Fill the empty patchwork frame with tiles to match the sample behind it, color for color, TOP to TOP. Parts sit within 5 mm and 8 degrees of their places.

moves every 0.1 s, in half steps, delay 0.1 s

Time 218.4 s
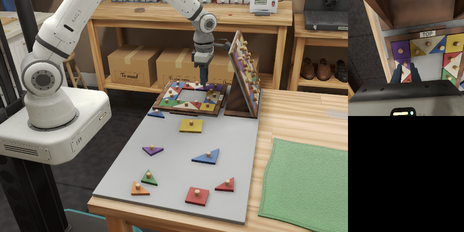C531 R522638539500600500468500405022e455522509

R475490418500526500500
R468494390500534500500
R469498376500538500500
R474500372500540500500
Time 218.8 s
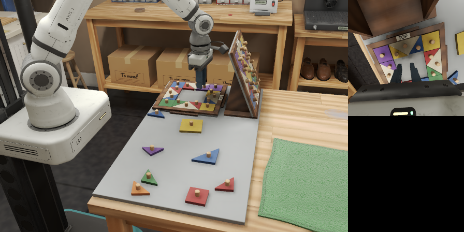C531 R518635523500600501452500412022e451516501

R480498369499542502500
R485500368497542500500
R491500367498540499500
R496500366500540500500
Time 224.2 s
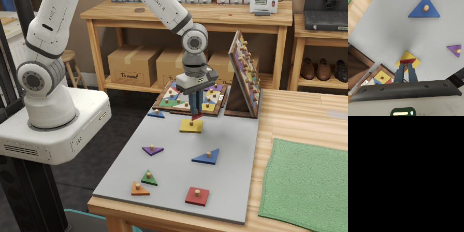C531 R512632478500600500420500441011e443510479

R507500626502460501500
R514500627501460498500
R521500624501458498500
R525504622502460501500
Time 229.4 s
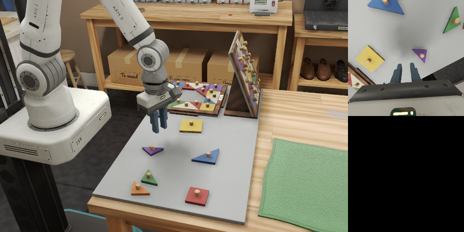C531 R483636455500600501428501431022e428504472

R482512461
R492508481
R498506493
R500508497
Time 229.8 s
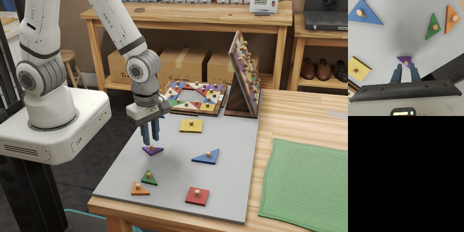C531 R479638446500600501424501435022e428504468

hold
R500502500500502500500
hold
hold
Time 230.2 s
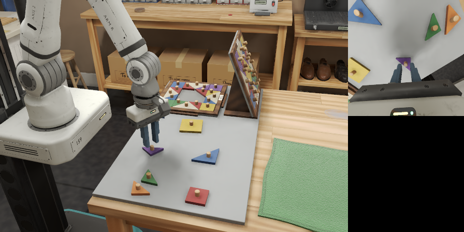C531 R478639445500600500424500435022e429505467

R502510501
R502520501
R502520501
R500514500
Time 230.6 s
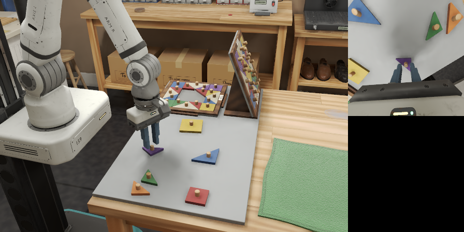C531 R478642445500600500423500436022e431506466

hold
hold
hold
R500500500500500500478
hold
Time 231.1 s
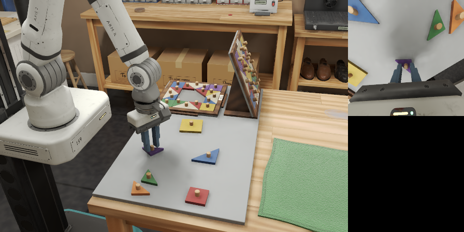C531 R478643445500600500423500436022e432506466

hold
hold
hold
hold
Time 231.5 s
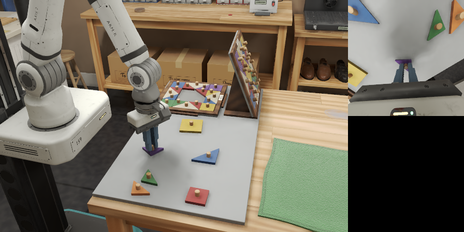C531 R479644445500600500423500436011e433507466

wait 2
R500478500
R502456501
R502450507498498499500
R506456515500496500500
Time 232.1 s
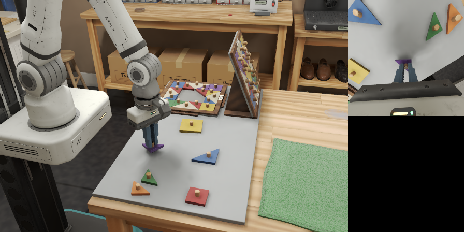C531 R479639445500600500423500436011e429505467

R521468539500490500500
R537480564500482500500
R548492585500476500500
R553498596502474501500
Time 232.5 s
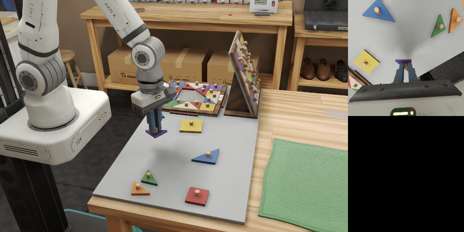C531 R483632453500600500429500430011e425503473

R555500600503474500500
R555500600501474498500
R555500600501472498500
R556502601503472500500
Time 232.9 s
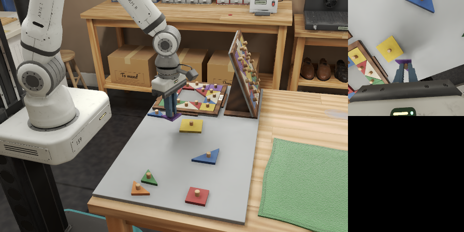C531 R494631474500600499443500418011e431504480

R556500601502472501500
R556502601500474500500
R555506600501474498500
R551512594503474500500
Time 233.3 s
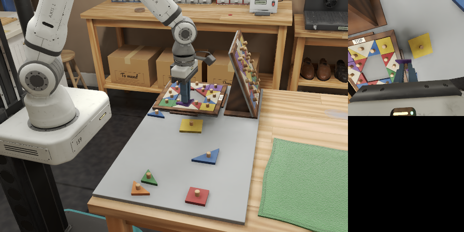C531 R506631496499600499461499408011e439508488

R545516580503478500500
R534518561501484498500
R520514536501490498500
R509508517
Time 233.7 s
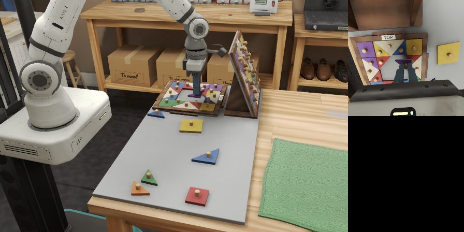C531 R515635514500600500476500403011e448514496

R504512505500498500500
R502516501
R500514500
R498508499
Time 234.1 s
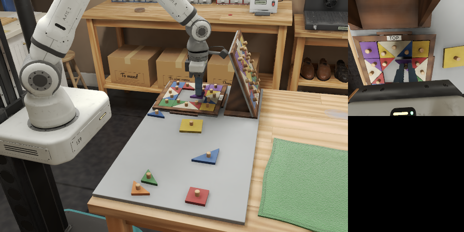C531 R516637516500600500479500402011e450515498

hold
hold
hold
R500510500
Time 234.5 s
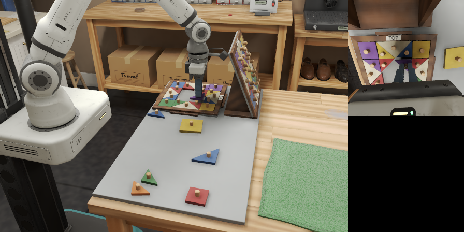C531 R516638516500600500479500402011e451516498

R500518500
R500516497
R501508496
R500504497
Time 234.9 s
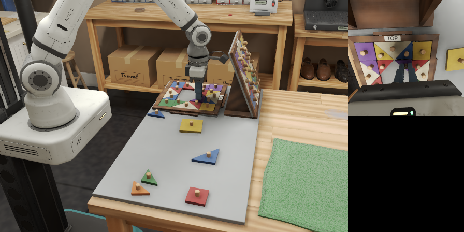C531 R516641515500600500479500402011e452517498

R500504500
hold
hold
R500500500500500500511
hold
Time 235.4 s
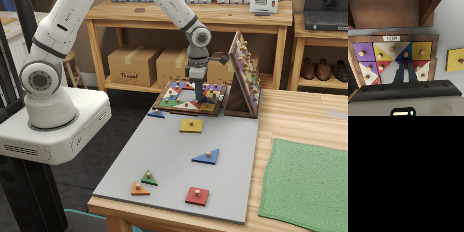C531 R516642515500600500479500402011e453517498

hold
hold
hold
hold
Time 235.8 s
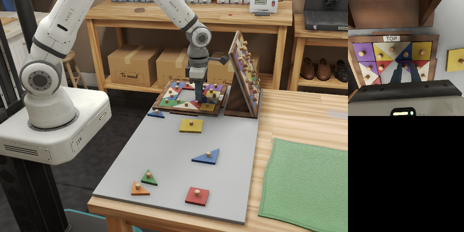C531 R516642515500600500479500402022e453517498

R500486500
R498472499
R496468492
R492476481500502500500
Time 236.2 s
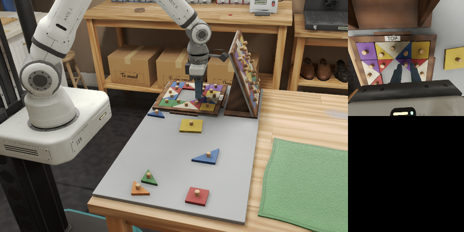C531 R516638515500600500479500402022e451516498

R481484453
R468490420500504500500
R457494394500506500500
R454498382500506500500
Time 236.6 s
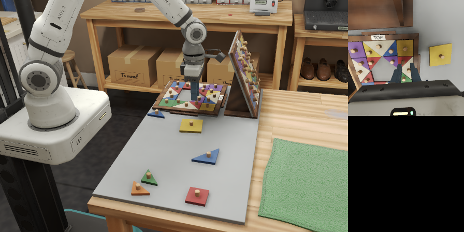C531 R511635502500600500476500403022e446512492

R452500378500506500500
R451500377500506500500
R451498377499506502500
R451498377497506500500
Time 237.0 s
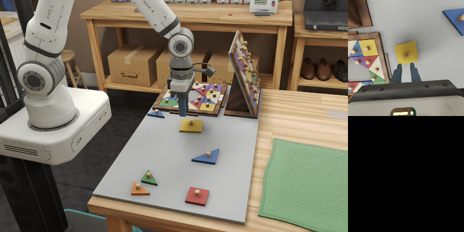C531 R501635476500600501472501404022e439508481

R452500375497506500500
R452500375497506500500
R452500375499506502500
R451502377499506502500
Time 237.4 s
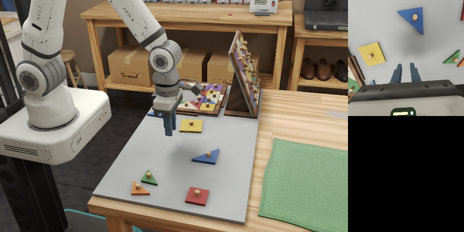C531 R491635449500600501467501405022e434506470

R451504377
R454508382497504500500
R461512400497506500500
R471512423
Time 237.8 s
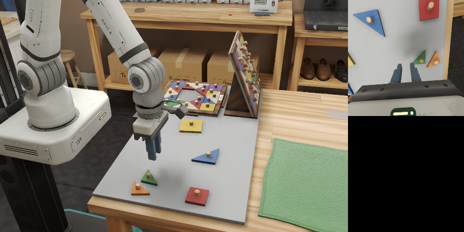C531 R481636424500600501464501407022e431507459

R482510454499502502500
R494506478
R499506492
R500510497
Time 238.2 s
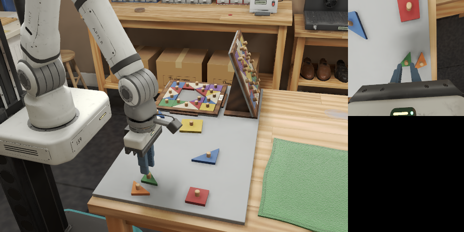C531 R478638415500600501462501407022e431509453

hold
hold
hold
R500510500
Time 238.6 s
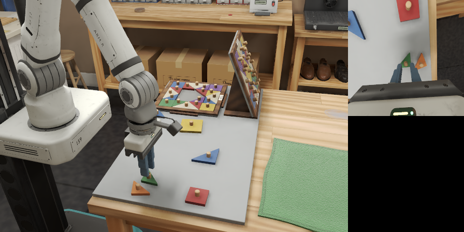C531 R478639415500600500462500407022e432510453

R502520501
R502520501
R500514500
hold
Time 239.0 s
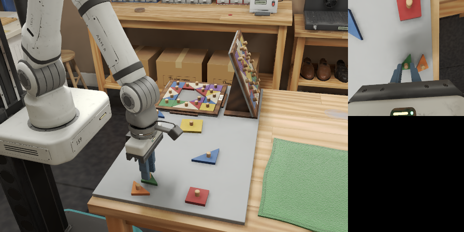C531 R478643415500600500462500407022e433511451

hold
R501498498500500500478
hold
R500500500
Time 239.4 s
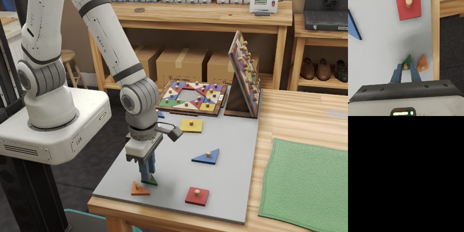C531 R478643415500600500462500407022e434511451

hold
hold
hold
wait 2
R500478500
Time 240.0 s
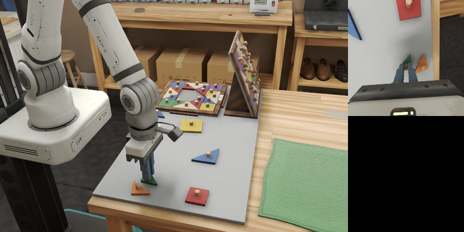C531 R478643415500600500462500407011e434511451

R500458503
R501450508
R504456518
R511468548
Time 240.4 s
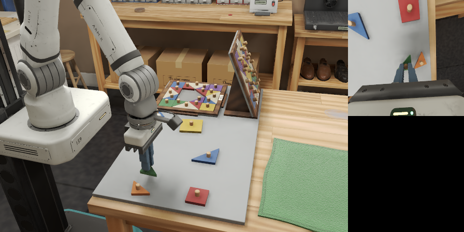C531 R479635416500600500462500407011e430508454

R518480585500498500500
R523490611
R527496623501498498500
R527500629501498498500
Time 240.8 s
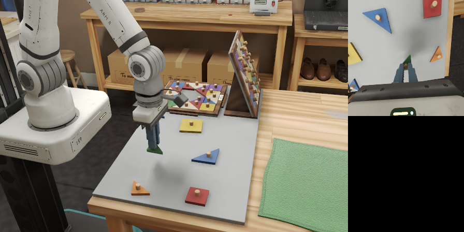C531 R483631435500600499463499407011e427505464

R529500630
R529500630503498500500
R529500630503496500500
R529500630
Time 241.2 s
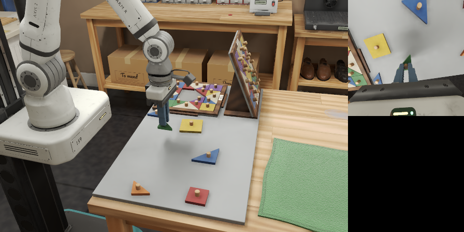C531 R488631463500600499465499406011e427503475

R529500630503498500500
R529502630503498500500
R529502630
R529506630502496501500
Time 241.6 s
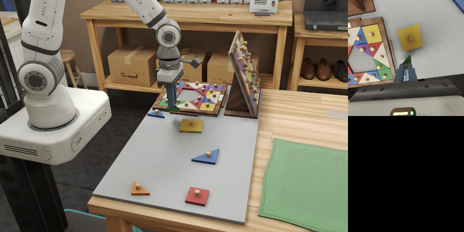C531 R494631491500600499467499406011e430504485

R528510625
R524516604
R518516579
R511512548
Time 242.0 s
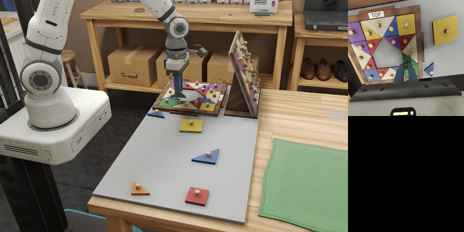C531 R499634515499600499468499405011e437507495

R506510522501498498500
R502512507
R502516501
R502514501
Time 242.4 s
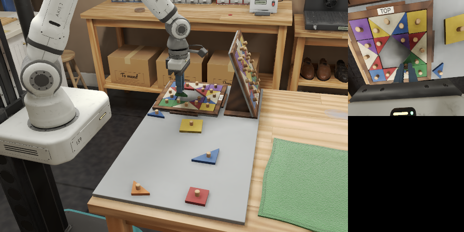C531 R500637520500600500469500405011e440509499

R500508500
R498504499
hold
hold
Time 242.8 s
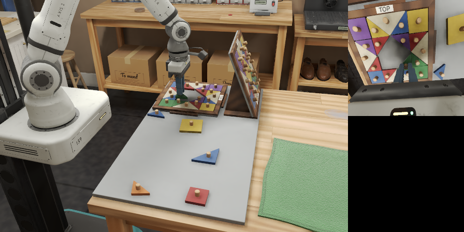C531 R500638520500600500469500405011e441510499

hold
R500508500
R500516500
R498516499
R498510499
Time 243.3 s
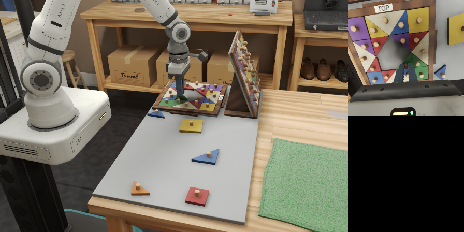C531 R500640520500600500469500405011e443511499

R498506499
R498504499
hold
hold
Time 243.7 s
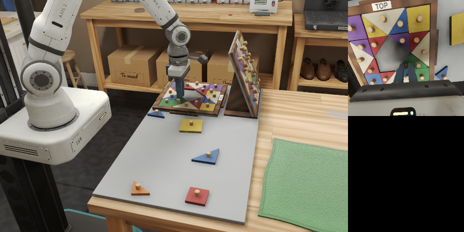C531 R500642520500600500469500405011e444512500

R500500500
hold
R500500500500500500511
hold
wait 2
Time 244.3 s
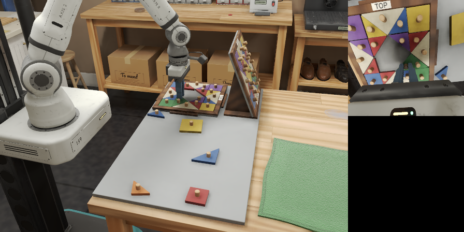C531 R500642520500600500469500405016e444512500

hold
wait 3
R500486500
R500472500
R495470496
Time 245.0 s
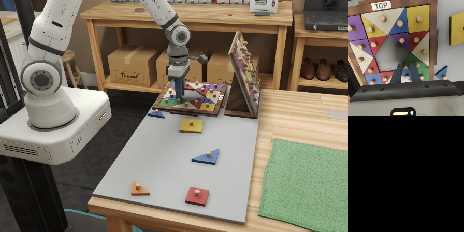C531 R500641520500600500469500405022e443511499

R487478487
R470484464
R450490444
R435498427
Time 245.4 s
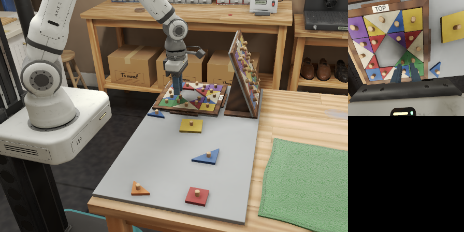C531 R497636516500600500469500405022e437508497

R429506421
R438510433
R452512448
R471510468
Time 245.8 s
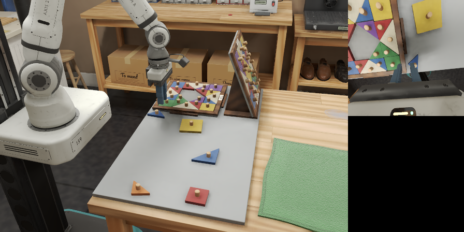C531 R483637501500600501469501405022e428503489

R487506485
R496506495
R500510500
hold
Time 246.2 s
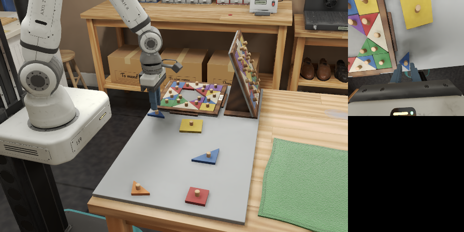C531 R479638496500600500469500405022e427503488

R500502500500498500500
hold
R500500500500500500500
hold
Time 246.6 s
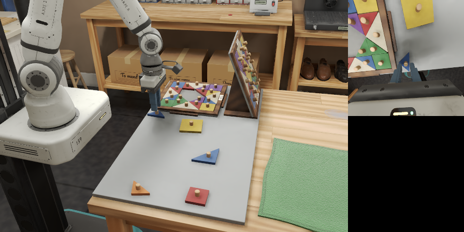C531 R479639496500600500470500405022e428503488

R500510500
R500518500
R500518500
R500514500
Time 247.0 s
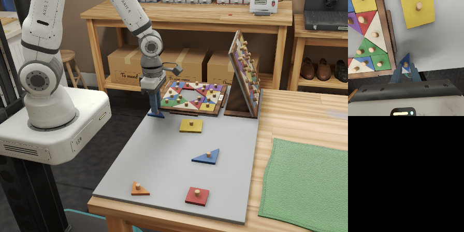C531 R479641496500600500469500405022e430504488

R500508500
hold
hold
R500498500500500500478
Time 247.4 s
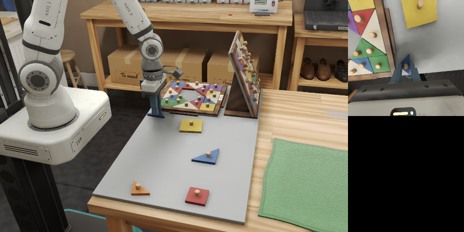C531 R479644496500600500469500405022e432505489

hold
R500500500
hold
hold
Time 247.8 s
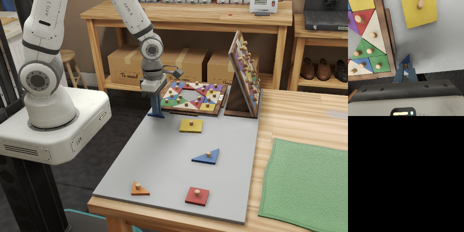C531 R479643496500600500470500405011e432505489

hold
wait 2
R500480500
R500458500
R504448505500496500500
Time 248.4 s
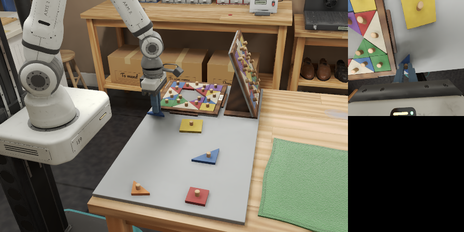C531 R479641496500600500469500405011e431504488

R511454516500490500500
R528468542500474500500
R545482567500458500500
R559492588500444500500
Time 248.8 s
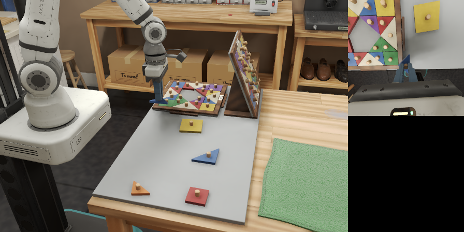C531 R483632502500600500483500401011e424502489

R565500600500436500500
R567506604502434501500
R565510600503436500500
R555514582501446498500
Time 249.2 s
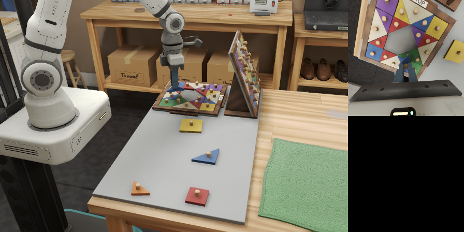C531 R497632524499600500529500404011e434507498

R541516562501460498500
R526514538501476498500
R512510517500488500500
R504512505
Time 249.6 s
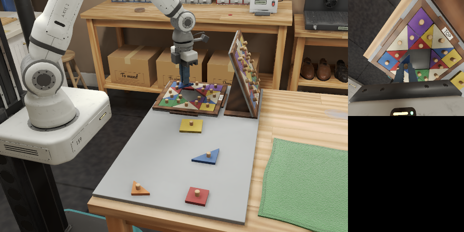C531 R504635535500600500553500415011e443512505

R500514503
R500514500
hold
R498502499
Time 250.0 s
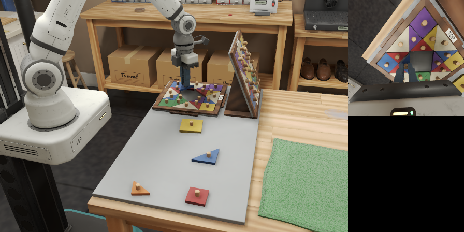C531 R504638536500600500554500416011e445514507

hold
R500500500
hold
R500502500
R500510500
R500516500
